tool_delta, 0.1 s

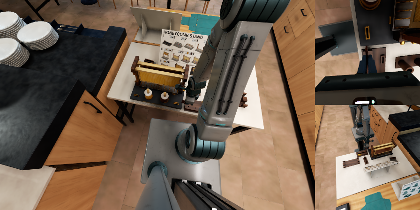R 196 707 338, 1 100 0, 22 0 98, 4. Base. Head 8 66. Camera 1600, 0 91 41, 100 0 0

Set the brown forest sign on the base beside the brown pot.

R543497495500501500496 E499499
